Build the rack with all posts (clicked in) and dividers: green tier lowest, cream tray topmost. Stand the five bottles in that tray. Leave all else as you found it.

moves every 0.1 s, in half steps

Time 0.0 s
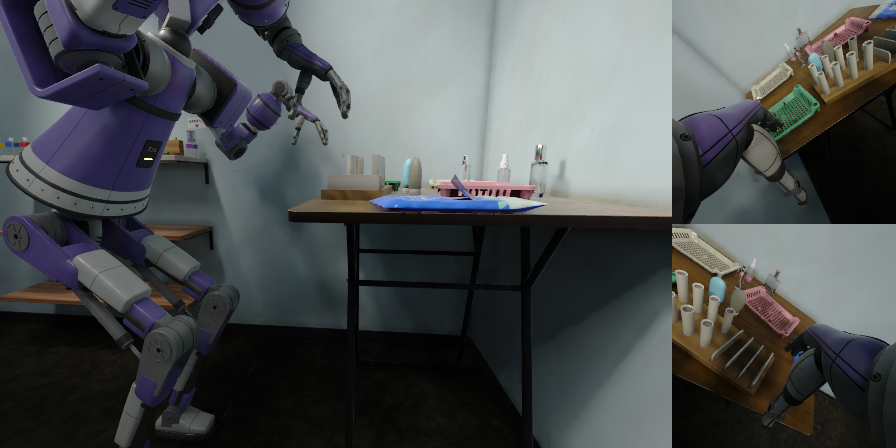C510 R490465423500600500599500485096t515488623i521606624m504606625r487607622e460420351 L475468546500600500401500515096t515512623i521394624m504394625r487393622e398470555

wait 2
Li501500500r500511501
Li502500500m501500500r500542494
Li502500500m502500500r502563467
Lm502500500r503551448
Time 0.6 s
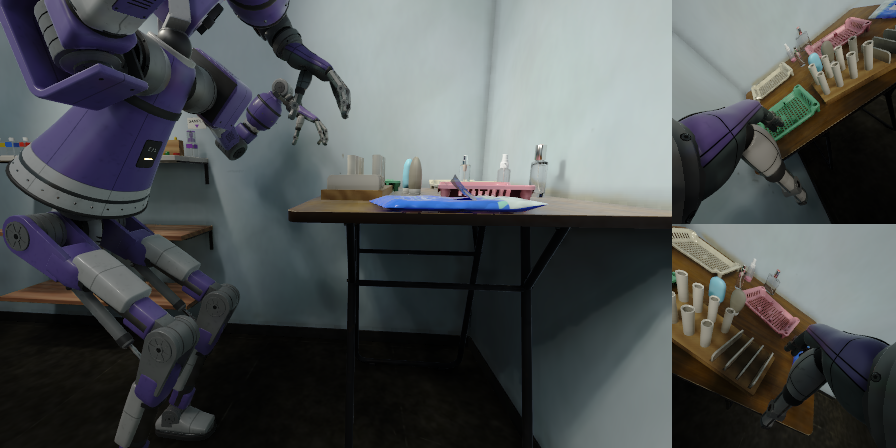C510 R490465423500600500599500485096t515488623i521606624m504606625r487607622e460420351 L475468546500600500401500515096t515512623i523395624m505394625r488437614e398470555

Lr503524456
Lr501504478
Lr500501493
Lr500499495
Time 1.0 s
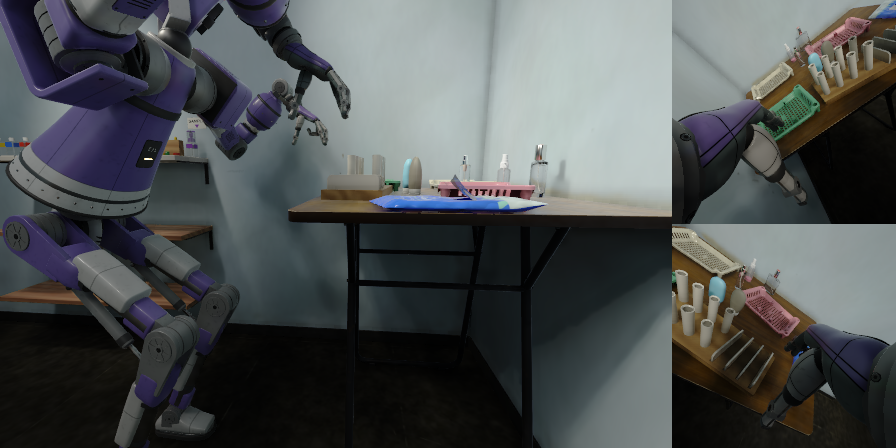C510 R490465423500600500599500485096t515488623i521606624m504606625r487607622e460420351 L475468546500600500401500515096t515512623i523394624m506394625r490461569e398470555

Lr500499497
Ri501500500r500489501
Ri502500500m501500500r500458494
Ri502500500m502500500r502437467
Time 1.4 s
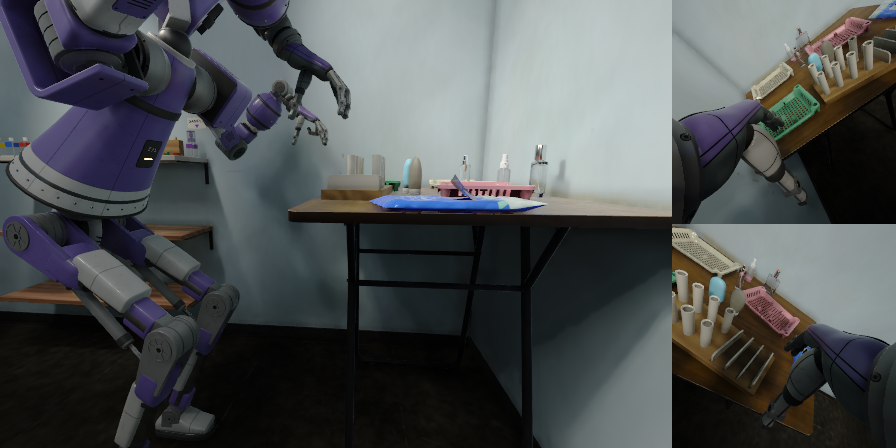C510 R490465423500600500599500485096t515488623i522605624m504606625r487590622e460420351 L475468546500600500401500515096t515512623i523394624m506394625r490460566e398470555

Rm502500500r503449447
Rr502477457
Rr501496479
Rr500499493
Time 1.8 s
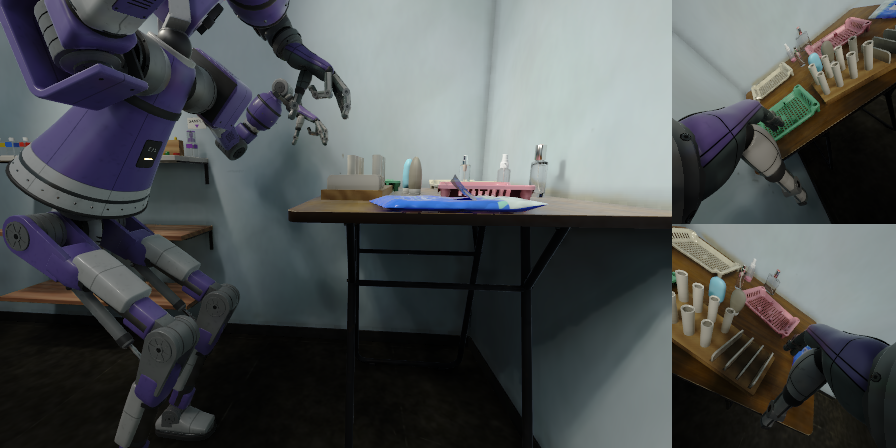C510 R490465423500600500599500485096t515488623i523606624m506606625r490540571e460420351 L475468546500600500401500515096t515512623i523394624m506394625r490460566e398470555

Ri501498501r500500495 Li501502501
R504504500500492500500t500506501i500491501m500494500 L504500490498504496500t500494501i501509501m500506500
R508510499500480500500t500511501i500486501m500488500r500501498 L513502473495510489500t500489501i500514501m500512500
R513518499500470500500t500511501i500488500m500488500 L520504455492516482500t500489501i500512500m500512500
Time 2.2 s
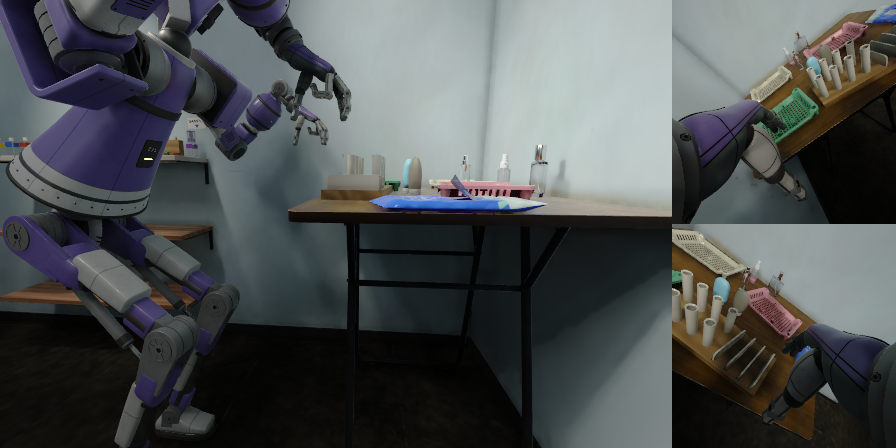C510 R491466423500600500600500491090t515494624i523596626m506600625r490540566e459421350 L477468544503600499402504518089t515506624i524404626m506400625r490460566e398471555

R516520498500464500500t500512500i500490500m500488500 L526504444491520478500t500488500i500510500m500512500
R517520499500462500500t500513500i500489500m500488500 L529504438488522477500t500487500i500511500m500512500
R517518499502462499500t500513500i500489500m500488500 L528506437487522475500t500487500i500512500m500512500
R517520499502462499500t500513500i500489500m500488500 L528506437487522475500t500487500i500511500m500512500
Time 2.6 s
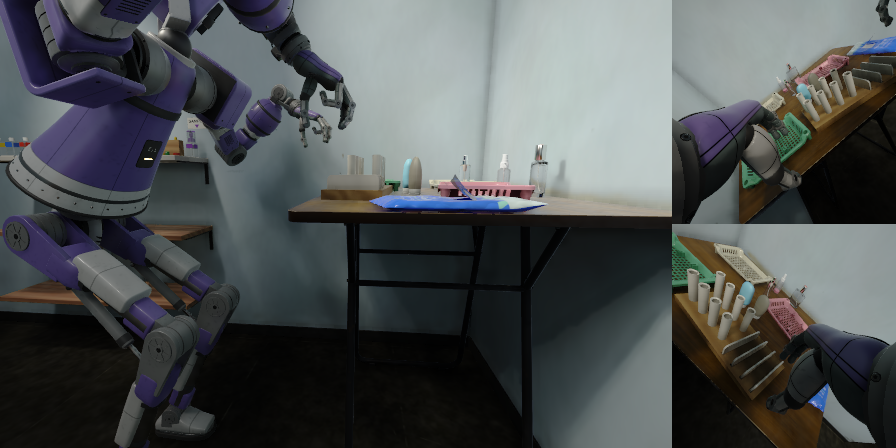C510 R495470423500600500598500517059t515509624i523582626m506585625r490540566e457427344 L483469531519598490408521532059t515491624i524418626m506415625r490460566e398476552

R516520498500464500500t500511500i500488500m500488500e487522475 L530506438487522475500t500490500i500505500m500510500e500518489
R517520499500464500500t500510500i500488500m500488500e489518479 L530506438487522475500t500497500i500504500m500505500e503528486
R517520499500462500500t500509500i500487500m500488500 L530506438487522475500t500498500m500503500
R516522498500462500500t500509500i500494500m500489500 L530506438489522474500t500498500i500503500m500502500
